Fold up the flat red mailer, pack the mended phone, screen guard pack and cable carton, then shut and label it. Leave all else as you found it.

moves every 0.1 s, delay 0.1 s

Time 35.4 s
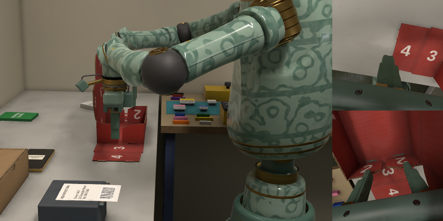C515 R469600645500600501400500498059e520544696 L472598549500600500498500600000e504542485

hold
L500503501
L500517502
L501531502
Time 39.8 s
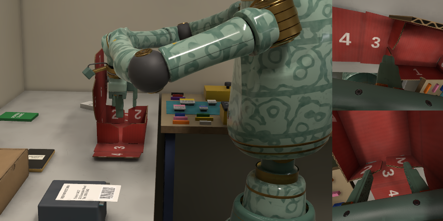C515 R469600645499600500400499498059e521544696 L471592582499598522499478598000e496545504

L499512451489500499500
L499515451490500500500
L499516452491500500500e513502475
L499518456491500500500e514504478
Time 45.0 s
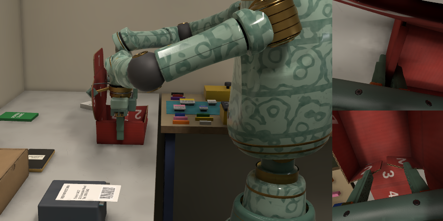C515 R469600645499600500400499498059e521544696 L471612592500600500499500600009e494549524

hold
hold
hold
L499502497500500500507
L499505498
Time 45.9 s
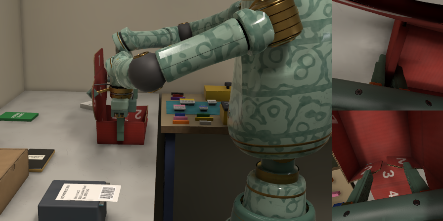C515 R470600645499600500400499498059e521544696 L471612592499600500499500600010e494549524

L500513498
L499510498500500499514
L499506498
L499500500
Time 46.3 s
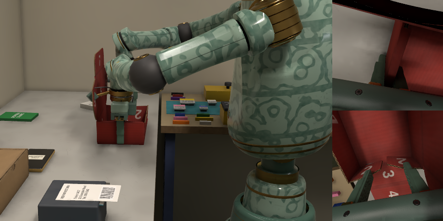C515 R470600645499600500400499498058e521544696 L471615591500600500499500600023e495551524

L499496500
L499490500
L499477501
L500466501
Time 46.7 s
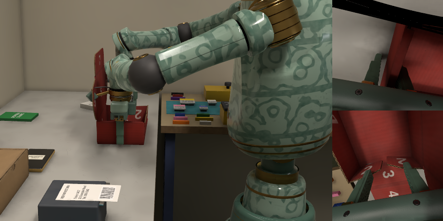C515 R470600645499600500400499498058e521544696 L471613591500600500499500600024e494550523

L499460501
L499462501
L499476502
L499491502500500499476
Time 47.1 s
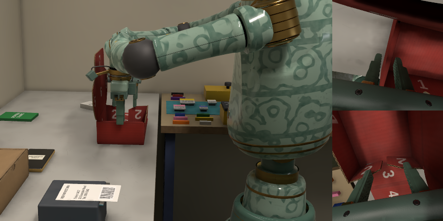C515 R470600645499600500400499498058e521544696 L471597591499600500499500600024e491540522

L499499503
L500502502
L500506501
L499508501
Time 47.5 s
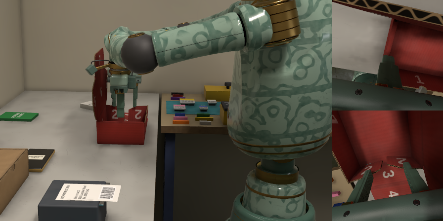C515 R470600645499600500400499498058e521544696 L471595592500600500499500600000e490538522

L499511501
L500513501
L500512500
R501508502 L500514499499500500500
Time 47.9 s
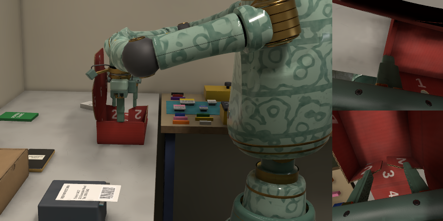C515 R470600645499600500400499498058e521544696 L471598592500600501499499600000e491540523

R503499505500503499500 L500515499
R505490510500507499488 L500514499
R505489517500516499500 L500511499
R503492523500525499485 L500507499
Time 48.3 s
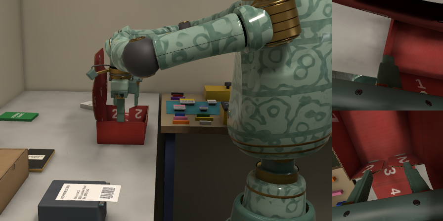C515 R471598647499600500400499503051e522542698 L471598592499600500499500600000e491540523

R503494525500528499500
R504494525500528500489
R504494525500528500500
R503495526500529500492
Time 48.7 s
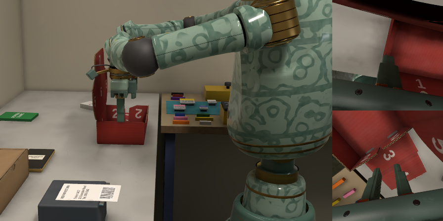C515 R473595657500600500409500542025e527538705 L471598592500600500499500600000e491540523

R501499526500529500500
R500502526500528500494
R498505526500528500500
R496508527500528500497
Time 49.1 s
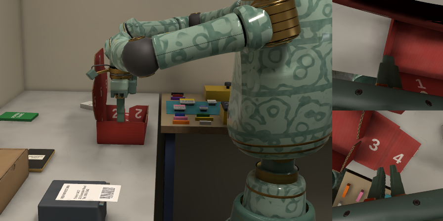C515 R473594669500600500435500576011e532535710 L471598592500600500499500600000e491540523

R496509526500528500500
R496508527500528500495
R496508527500528500500
R496507525500526500500
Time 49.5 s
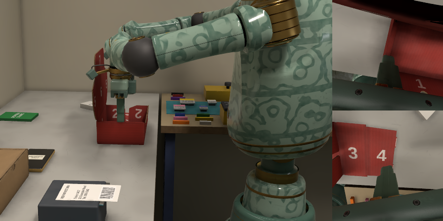C515 R472597681500600500474500596000e536534713 L471598592500600500499500600000e491540523

R497504515500516500500
hold
R499501500
hold
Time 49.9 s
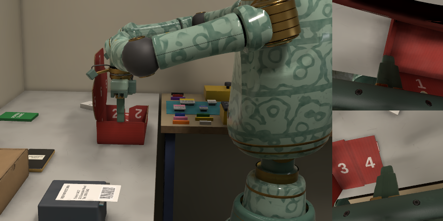C515 R470599687500600500499500600000e537534713 L471598592500600500499500600000e491540523

R500503500
R501517501500500500500
R501532502500501500500
R500535502
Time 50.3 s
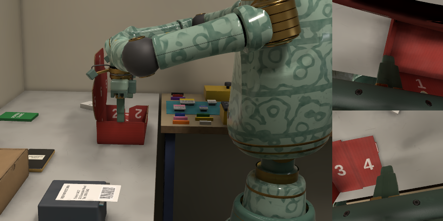C515 R471604688500600500499500600000e537536713 L471598592500600500499500600000e491540523

R500531500
R500523498
R500515497
R499507493
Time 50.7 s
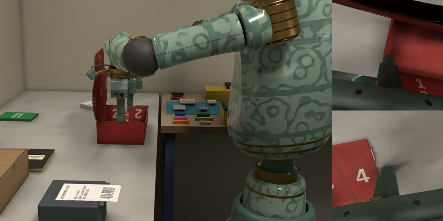C515 R471616688500600500499500600000e537542711 L471598592500600500499500600000e491540523

R499504489
R499504487
R500504489
R500503492
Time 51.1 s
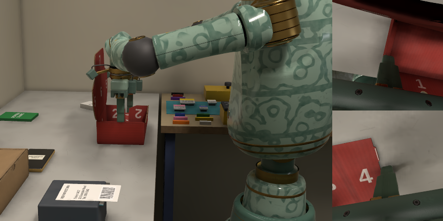C515 R471616686500600501500499600000e536542710 L471598592500600500499500600000e491540523

R500500494
R500491494496500500500
R499480492492500500500
R499471488487500500500
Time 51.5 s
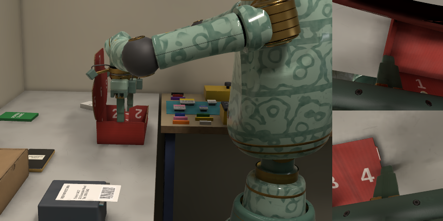C515 R471614685500600498500502600000e536542711 L471598592500600499499501600000e491540523

R499467485482500500500
R499468479480499500500
R498470475481500500526
R498477474482500500500
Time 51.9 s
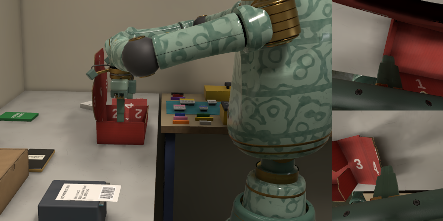C515 R471600678500597474499526597000e539538714 L471598592500600499499501600000e491540523

R499484476483500500540
R500491477486500500530
R500495476489500500538
R499499475494500500500
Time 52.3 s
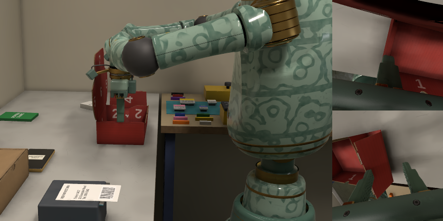C515 R471594668500588453500547588070e540538714 L471598592500600500499500600000e491540523

R499502474
R499505470
R499507467
R500510468
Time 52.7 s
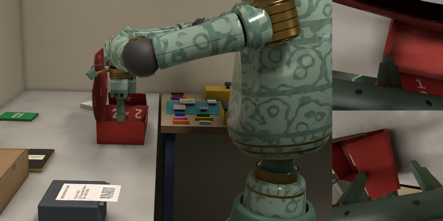C515 R471595656500587450500550587084e537540712 L471598592500600500499500600000e491540523

R500513471500499500494
R500514476501499500500
R499513482504500500483
R499510488509500500500
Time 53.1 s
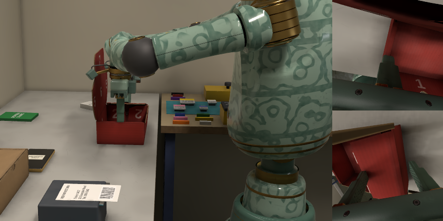C515 R471600644500587451499549587064e533544708 L471598592500600500499500600000e491540523

R499507493511500500500
R499504497508500500500
hold
hold
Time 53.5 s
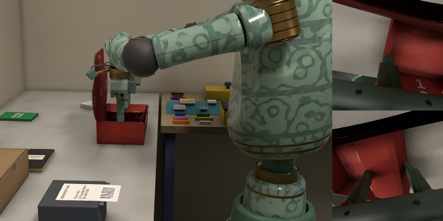C515 R471603641500593463499537593062e529544704 L471598592500600500499500600000e491540523

R500505501508500500493
R500508502515500499484
R500509502518500499500
R500510502518500500490 L500507500
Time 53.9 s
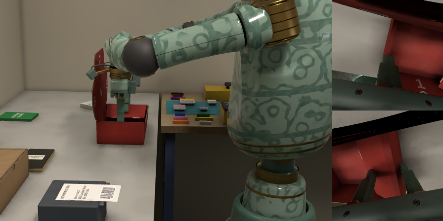C515 R471605642500597476500524597047e526543702 L471598592500600499499501600000e491540523

R499512505516500500500
R499513504513500500490
R499513505508500500492
R500514503
